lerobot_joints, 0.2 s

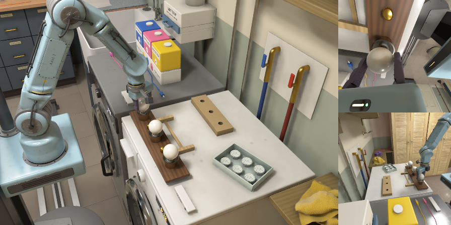R joints 14 21 17 127 -21 39 -113, 441 -1 105, -1 0 -100, -91 -41 1, 61. Torso joints 522. Base. Camera 134 -1005 883, 32 72 -61, 91 -41 0
{"j1.pos": 13.9, "j2.pos": 21.1, "j3.pos": 16.7, "j4.pos": 127.4, "j5.pos": -21.3, "j6.pos": 38.9, "j7.pos": -113.2, "grip.pos": 85, "t1.pos": 522.4, "forward.pos": 0.0, "left.pos": 0.0, "turn_left.pos": 0.0}

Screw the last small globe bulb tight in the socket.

{"j1.pos": 19.4, "j2.pos": 22.2, "j3.pos": 22.0, "j4.pos": 126.3, "j5.pos": -24.8, "j6.pos": 39.7, "j7.pos": -131.4, "grip.pos": 85, "t1.pos": 522.4, "forward.pos": 0.0, "left.pos": -0.1, "turn_left.pos": 0.0}
